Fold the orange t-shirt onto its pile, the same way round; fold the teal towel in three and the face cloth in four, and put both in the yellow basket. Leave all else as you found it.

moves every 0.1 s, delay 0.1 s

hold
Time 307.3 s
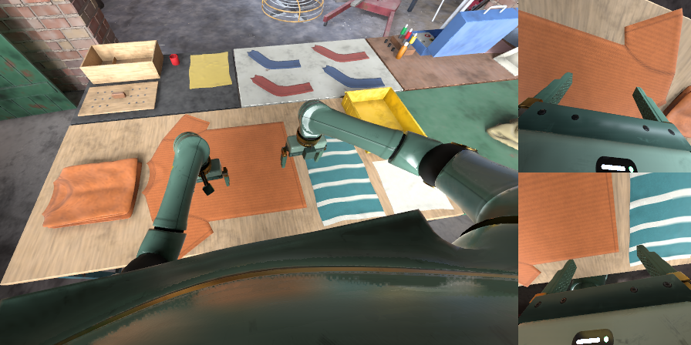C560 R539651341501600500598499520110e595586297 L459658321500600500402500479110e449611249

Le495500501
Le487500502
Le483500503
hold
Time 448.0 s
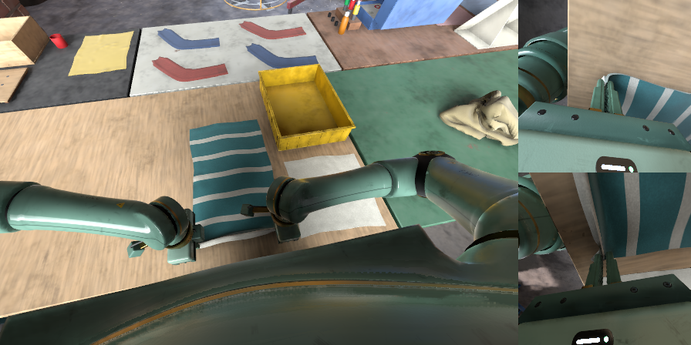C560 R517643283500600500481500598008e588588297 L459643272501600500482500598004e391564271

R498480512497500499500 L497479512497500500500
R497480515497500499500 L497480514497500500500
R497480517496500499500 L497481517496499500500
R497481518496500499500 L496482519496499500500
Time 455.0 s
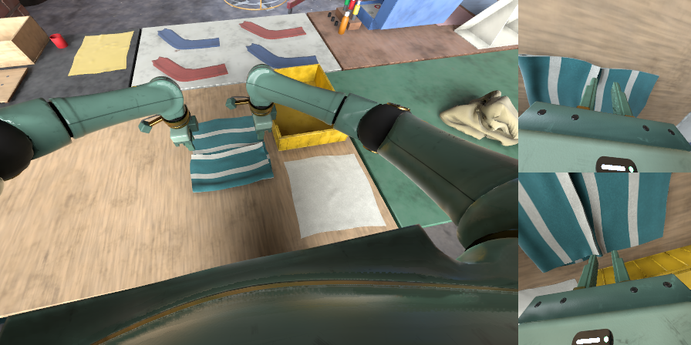C560 R504636361498599512482488598026e563575312 L445635350497599512481487597026e409556287

Re504509504 Le495504502
Re505509506 L500499500e493506502
Re505511508 Le492506503
Re506512509 Le491507504
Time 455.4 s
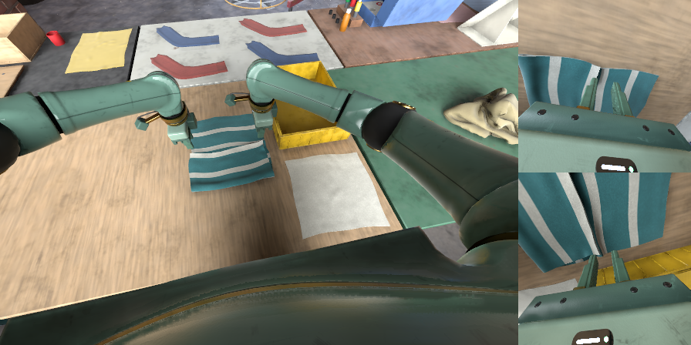C560 R504630359498599512482488598026e565574312 L446630348497599512481487597026e407553286

Re505513509 Le491508504
Re505513510 Le491509504
Re505513510 Le491509504
Re504512510 Le492509504
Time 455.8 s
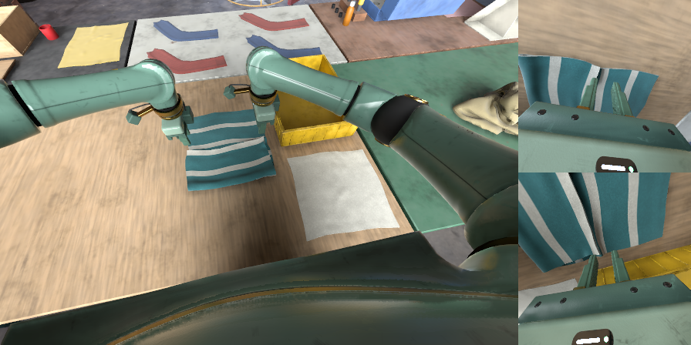C560 R505621356498599513482487598026e568570313 L446621344497599512481487597026e404548284

Re504511510 L500499500e493508504
R501500500e503510509 Le494508504
Re502509508 L500500499e495507503
Re501507506 L500500500e496506503
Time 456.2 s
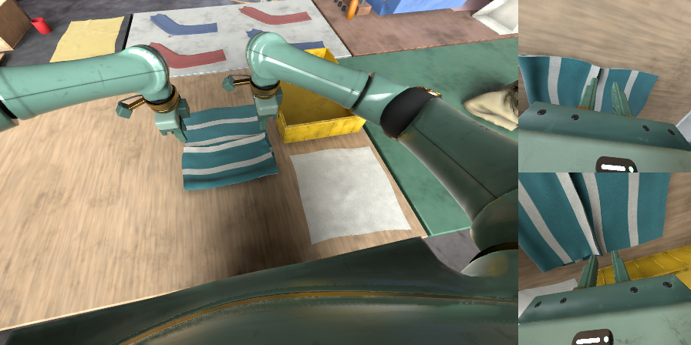C560 R506614353498599512482487598026e571567313 L447613341497599512481487597026e401543282

R500500499e501505505 L500501500e497504502
Re500503503 L500501499e498503502
hold
hold
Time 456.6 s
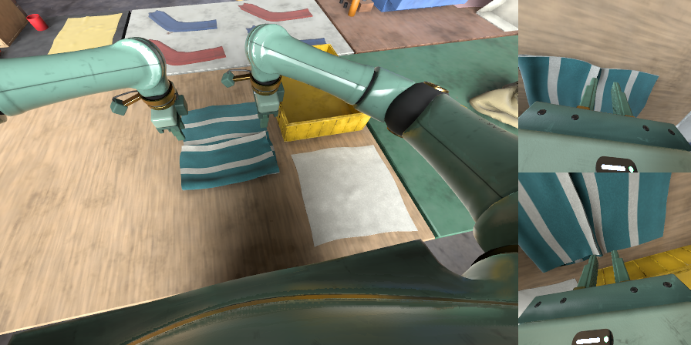C560 R506611352498599512482488598026e571566313 L447610340497599512481487597026e401541282

hold
B501499500
B505498500
B510496499
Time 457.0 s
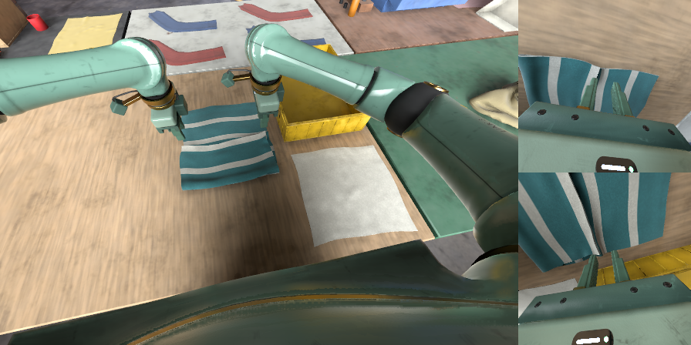C560 R506611352498599512482487598026e571566313 L447610340497599512481487597026e401542282

B514495498
B517494498
B518493498
B519493499
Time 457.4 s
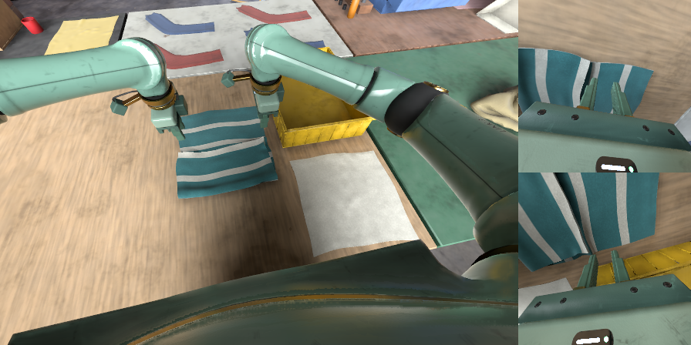C560 R506611352498599512482488598026e571566314 L447611340497599512481488597026e401541282

B519493499
B518493498
B515494498
B511496499
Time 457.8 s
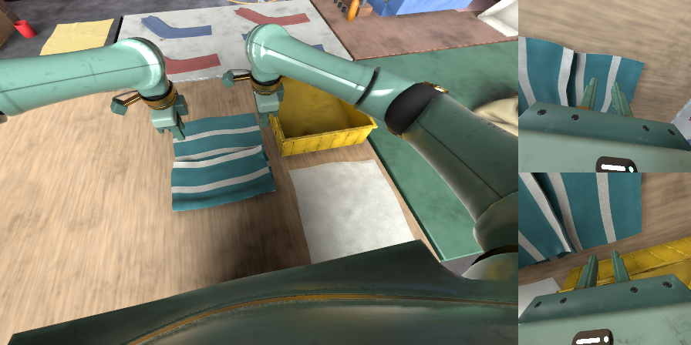C560 R506611352498599512482488598026e571566313 L447611340497599512481488597026e401541281

B506498500
hold
hold
hold
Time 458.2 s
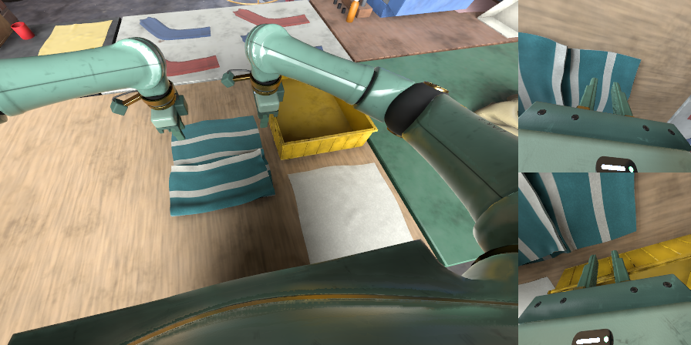C560 R506611352498599512482488598026e571566314 L447611340497599512481488597026e401541282

hold
hold
R497500503 L497500503
R493500508 L494501508
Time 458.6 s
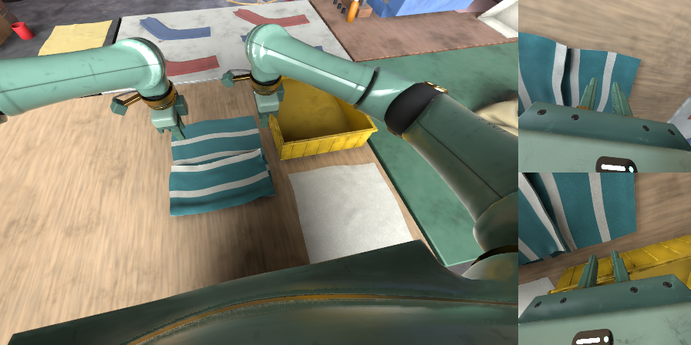C560 R505611352498599512482488598026e570566314 L447611341497599512481488597026e401542282

R489502513 L491504512
R487504516500500500503 L490506515500500500503
R488506516 L490507516
R489507515 L491508515
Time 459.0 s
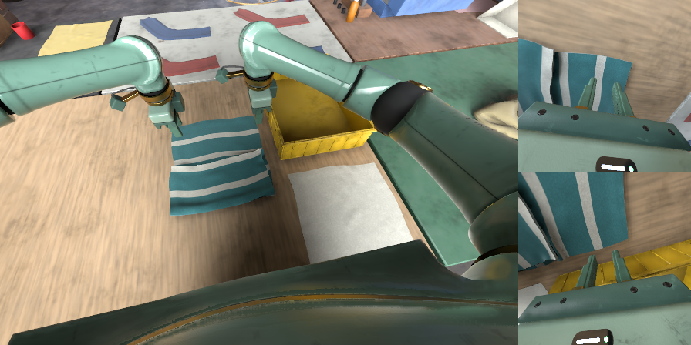C560 R501613358498599512482488598029e563565314 L443613347497599512481488598029e403544283

R490509513499500500500 L492509513498500499500
R491511512496500500500 L492511511496499499500
R492514511494499499500 L493513509494499499500
R494516509494499499500 L494514509494499499500
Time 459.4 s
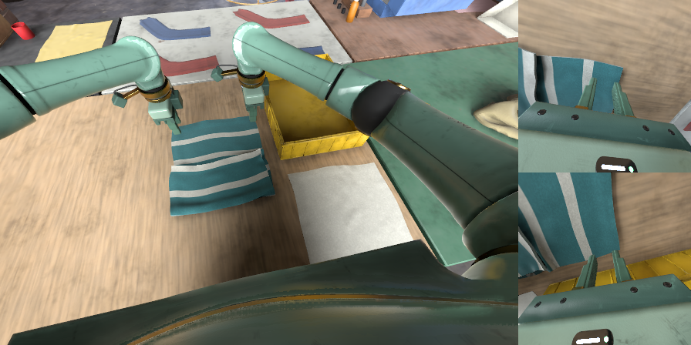C560 R497618364499600506481494598029e553565314 L439618352498600506481494598029e408548285

R495514506495499499500 L496513507495500499500
R497511504497499499500 L498510504496500499500
R498506501498500500500 L499506501
hold
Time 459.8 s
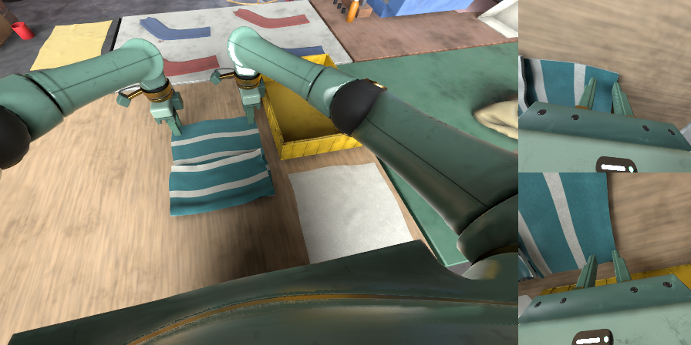C560 R495623365500600500480500598029e545564313 L438623354500600499480501598029e414552288

hold
R501500500
hold
hold
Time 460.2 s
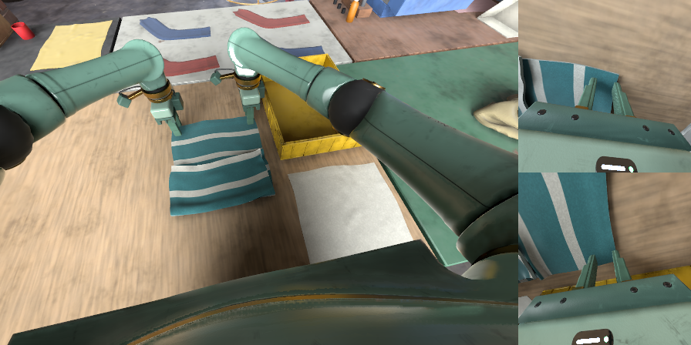C560 R496623366500600500481500598029e544564313 L438623354500600500480500598029e414552288

R500503499 L500502499
R500506499 L499505499
R500506499 L499506499
R500503500 L500504500
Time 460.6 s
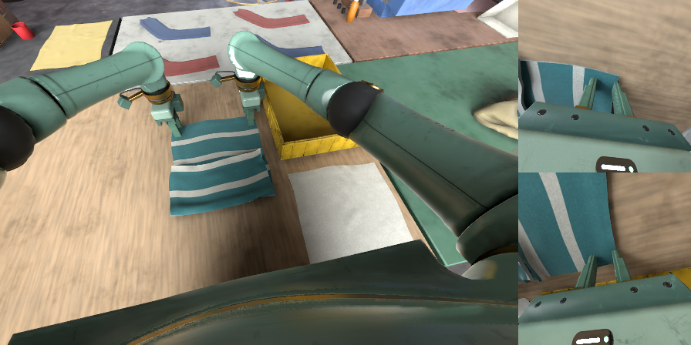C560 R496625366500600500481500598029e544564312 L438624354500600500480500598029e414553287

R500503500501500500497 L500503500500500500497
hold
hold
L500503500
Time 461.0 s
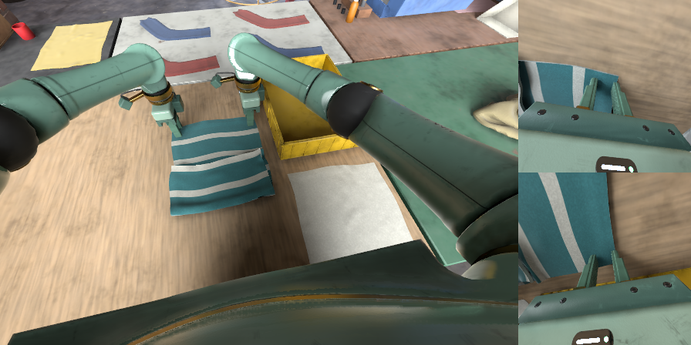C560 R495625366500600500481500598026e544565313 L438624354500600500480500598027e415553288

hold
L500503499
R500502499500500500503
R501502498500500500497 L500503498500500500497
R501503497 L501503496
R501502497500500500495 L501503496500500500494
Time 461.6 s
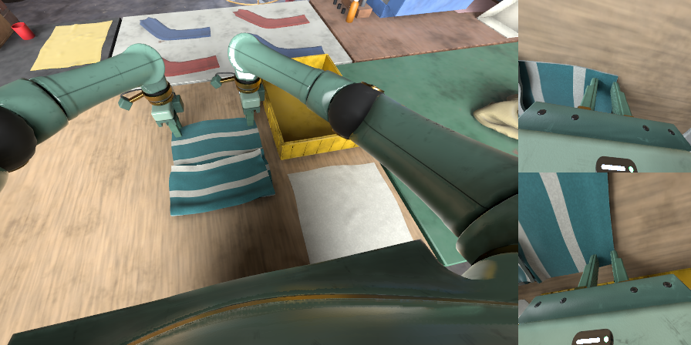C560 R495625365500600501481499598023e545565313 L438624353500600500480500598023e414553287

R501502496 L501502496
R501503496499500500495 L501503496500500500495
R501503496 L500503496
R501503496500500500495 L500503496499500500494
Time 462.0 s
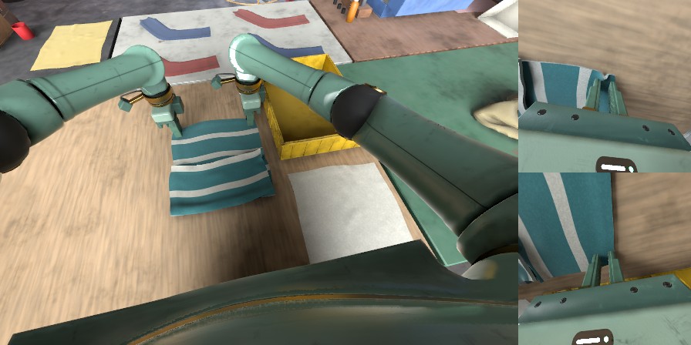C560 R496625364500600500480500598015e546566313 L438624352500600501480499598015e412553287

R501503496 L500503495
R501503496499500499495 L500503495499500500494
R501503496499500499495 L500503496500500500494
R501503498 L500503498500500500495
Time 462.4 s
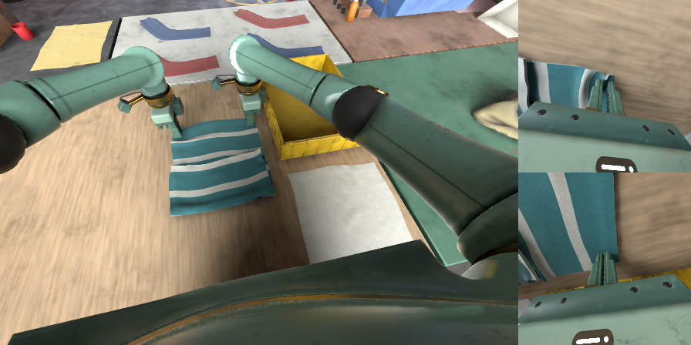C560 R496625363500600500480500598001e547566313 L438624351500600500480500598009e411552286

L500503499499500500495
hold
hold
hold
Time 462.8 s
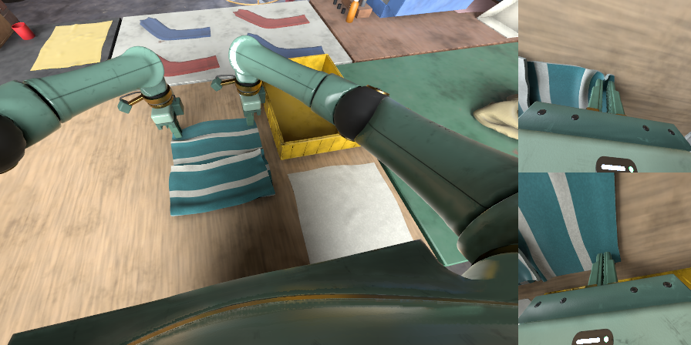C560 R496625363500600501480500598001e548567313 L438624351500600500480500598009e411552287

hold
hold
hold
hold
hold
hold
hold
hold
L500504499
hold
L500503499
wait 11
L500504499
hold
L500503499
hold
hold
hold
hold
hold
hold
hold
L500504499
hold
L500503499
hold
hold
hold
hold
hold
L500504499
hold
hold
L500503499
hold
hold
hold
hold
L500504499
hold
hold
R501499499499500500500
R501496499498500500533
R501496500
R500496500
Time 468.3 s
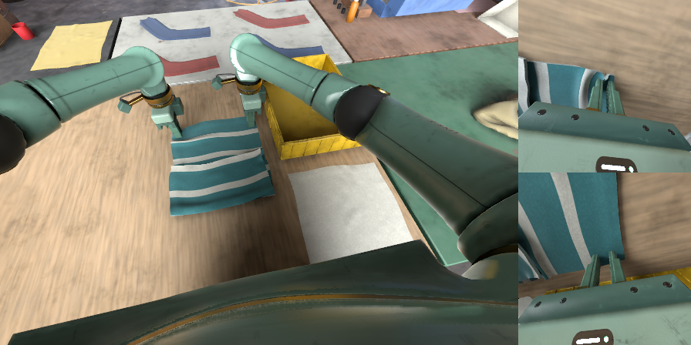C560 R496624363500600499480501598034e548566313 L438624351500600500480500598009e411553286

R500499499
R500501500
R500503500
R500503500
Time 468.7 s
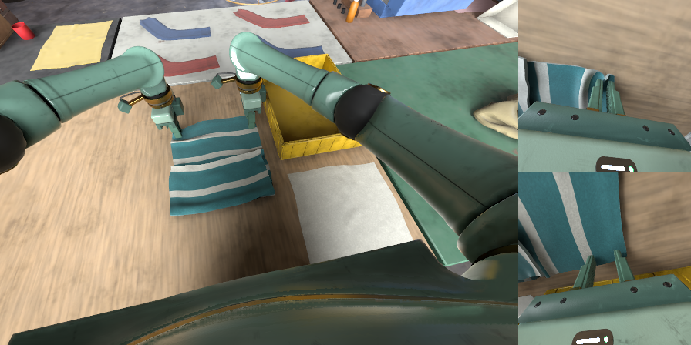C560 R496624363500600499480501598034e548566313 L438624351500600500480500598009e411553286

hold
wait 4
R500500501
hold
hold
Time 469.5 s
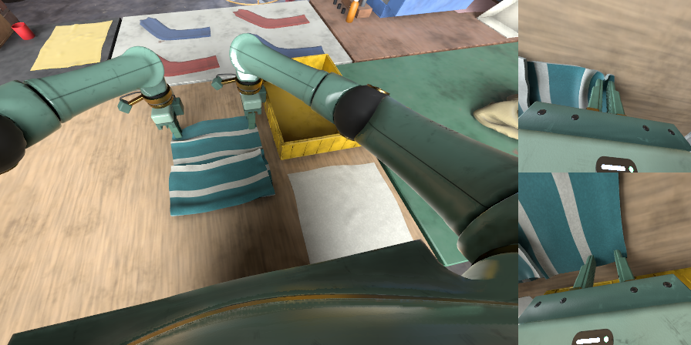C560 R496624363500600499480501598034e547566313 L438624351500600500480500598009e411553286

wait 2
R500501500500499500500
R500502500
R500504500
R500504500
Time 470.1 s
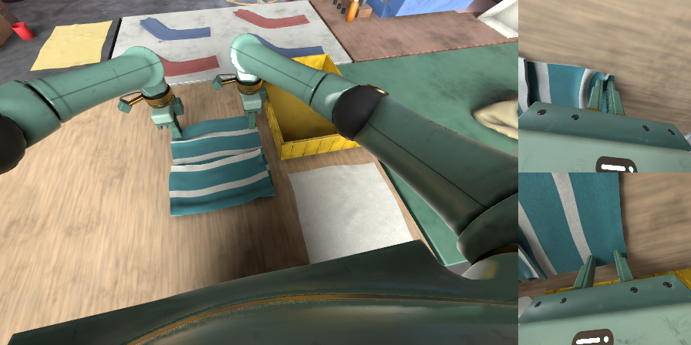C560 R496625363500600499480501598034e547566313 L438624351500600500480500598009e411553286

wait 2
R500504500
hold
R500503500
R500503499
hold
R500503499499500500494
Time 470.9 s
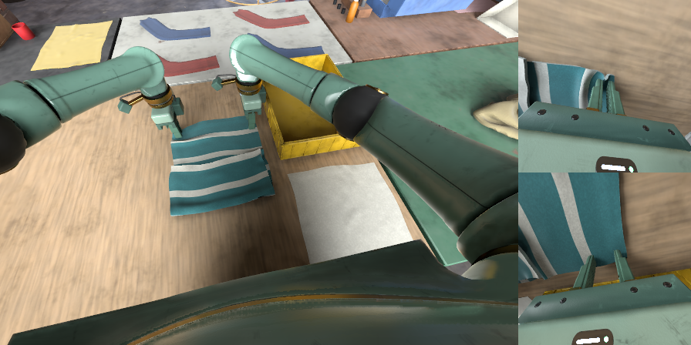C560 R496625363500600499480501598034e547566313 L438624351500600500480500598009e411553287

R500503498
hold
hold
R501504499500500499495
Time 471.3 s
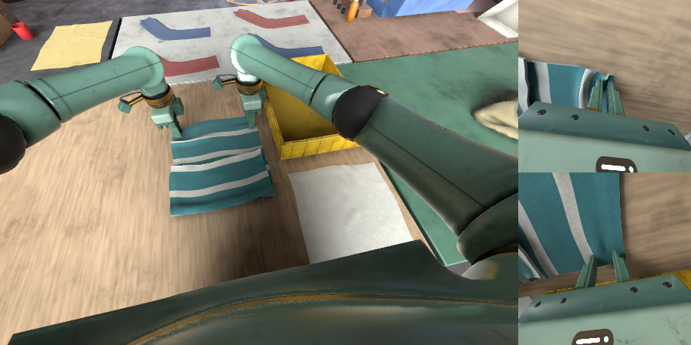C560 R496625363500600499480501598029e547566313 L438624351500600500480500598009e411553286

R501504498
hold
R501503499
R501503499499500500494
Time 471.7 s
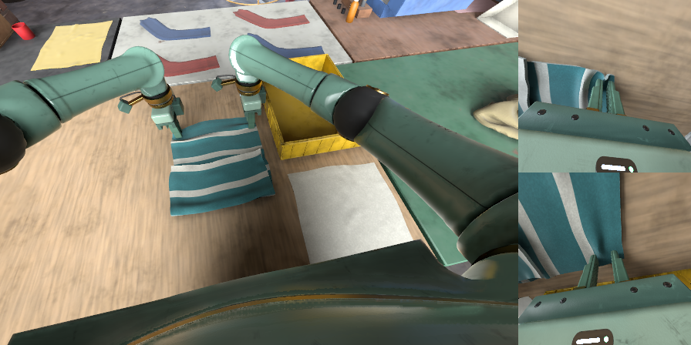C560 R496625363501600499480501598024e547567313 L438624351500600500480500598009e411553287

hold
R501504498
hold
R501503499500500500493
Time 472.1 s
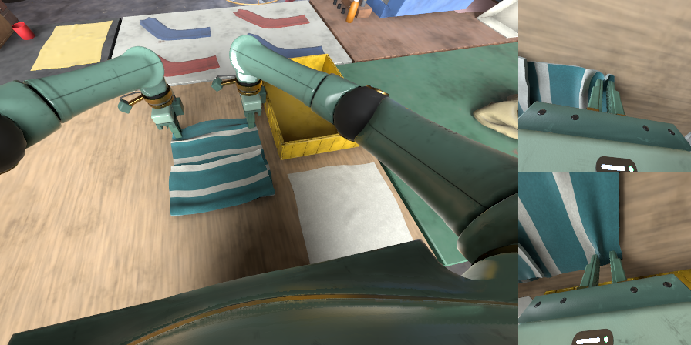C560 R496625362500600499479501598019e548567313 L438624351500600500480500598009e411553287

R501503499
R501504499499500500493
R501504499499500499493
hold
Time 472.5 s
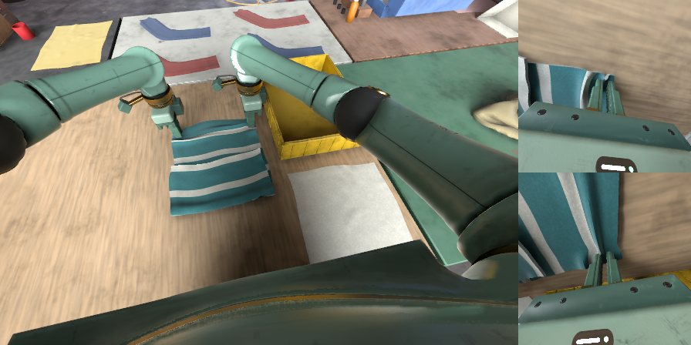C560 R496625362500600499479501598010e548567313 L438624351500600500480500598009e411553287

R501503498
R501503498500500500495
hold
R501504500
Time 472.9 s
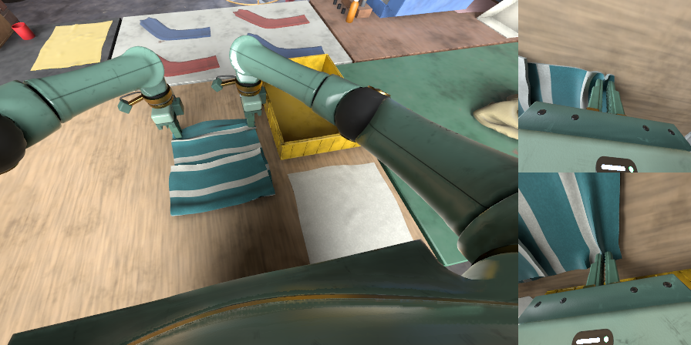C560 R496625362500600499479501598005e549567313 L438624351500600500480500598009e411553287

hold
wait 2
R501503499
hold
R501503500499500500490
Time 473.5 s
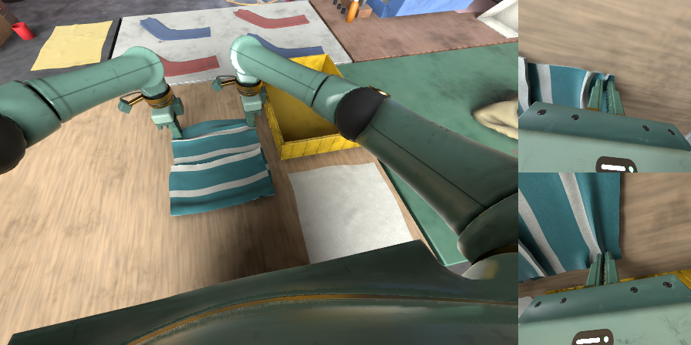C560 R496625362500600499479501598005e549567313 L438624351500600500480500598009e411553286

hold
hold
R501503500500500499500
hold
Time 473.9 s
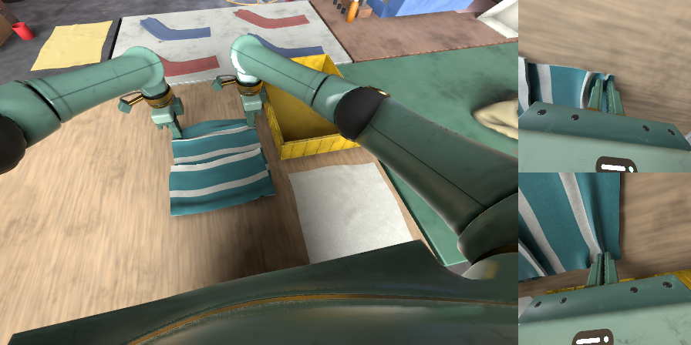C560 R496625362500600498479502598004e548567313 L438624351500600500480500598009e411553287

hold
hold
R501501499 L500501498
R501498499 L500498498
R501494499 L500494498
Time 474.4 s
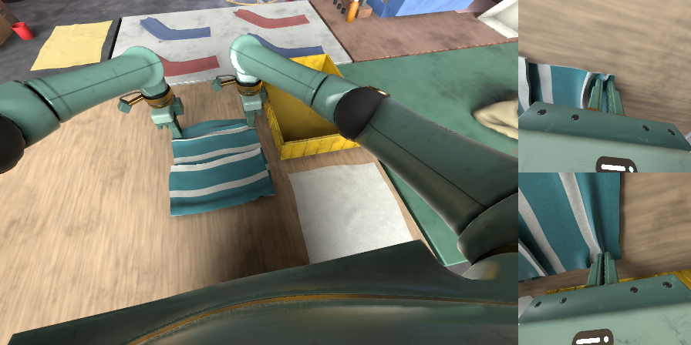C560 R497624361500600498479502598004e549567312 L438624351500600500480500598008e411552286

R501490498 L500489497
R502486496 L500485495
R502484494 L501483493
R503483491 L502482490
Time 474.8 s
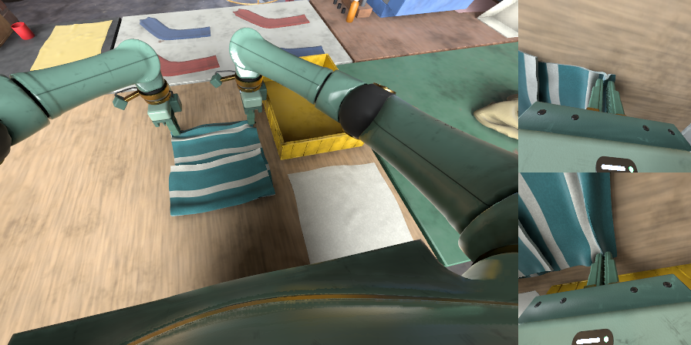C560 R497619360500600499480501598004e551566313 L439618349500600500480500598008e408549285

R503483488 L502482487
R503483486 L503482485
R503484484 L503484483
R504485482 L504485480
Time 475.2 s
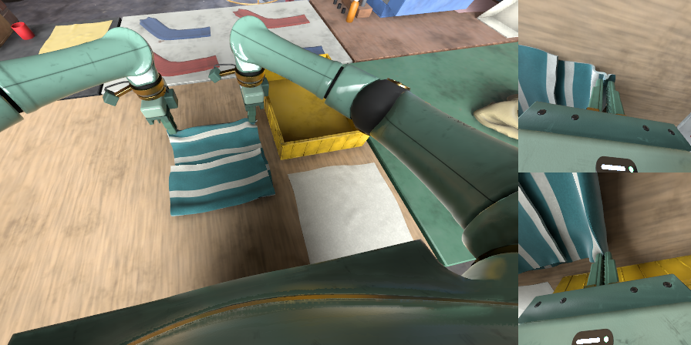C560 R498613355500600499480501598004e557564314 L440611343500600500480500598008e403544283

R505486481 L504486478
R505487479 L504487477
R505488478 L505489475
R505490477500500500500 L505490474500500501500
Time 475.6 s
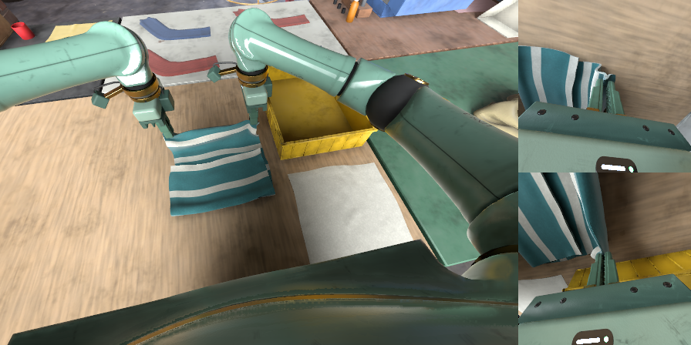C560 R500607347500600499480501598004e563563315 L442606334500600500480500598008e397540279

R505492476501500500500 L505492473502500501500
R505495475503500500500 L506494472504500501500
R506496475506500501500 L506496472505500501500
R506498474508500502500 L506498472507500501500
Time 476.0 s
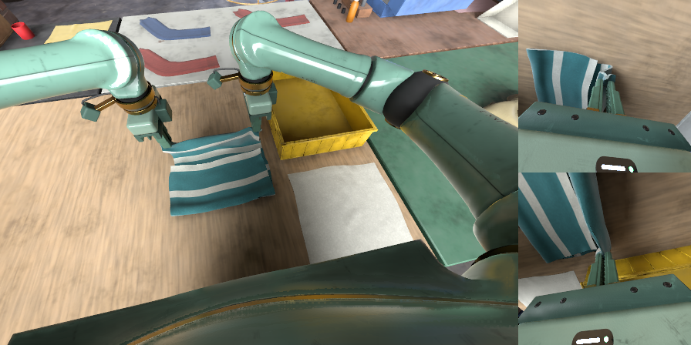C560 R502605337499600504480496598004e571562315 L444603323499600506480494598008e391538274

R506500475510500502500 L506500472510500502500
R505502476512500502500 L505502473512500503500
R505504476513500502500e512509494 L504504474512501503500
R505506477513500502500e510512494 L505507475513501503500
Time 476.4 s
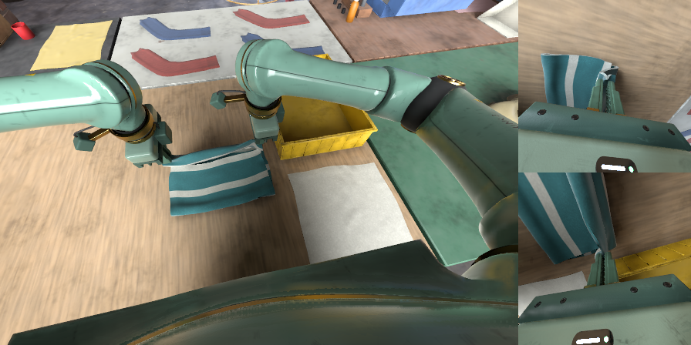C560 R504605327496598521480479596004e577564313 L446604312496597522481478596008e385538269

R505508479514500503500 L505509476513500503500e495505495
R505510481515501503500 L504511477514500503500
R504511482514501502500 L504511480514500503500
R503512484513500502500 L504513482513500503500
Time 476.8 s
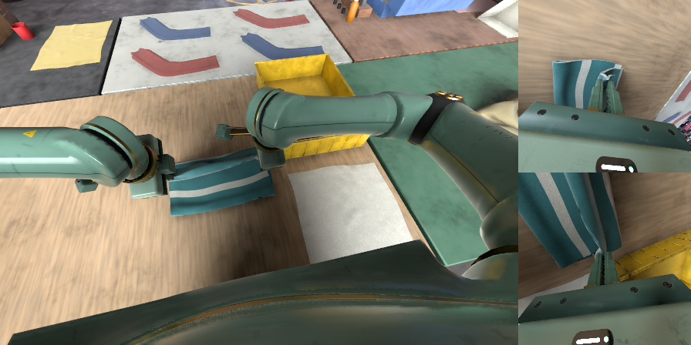C560 R505609319492591540482459589004e580570310 L448608303492591541482458589008e384542267

R503513486512500502500 L503514484511500503500
R503513489511500502500 L502514487510500502500
R502513491509500502500 L502514490508500502500
R502513493507500501500 L501514493507500502500
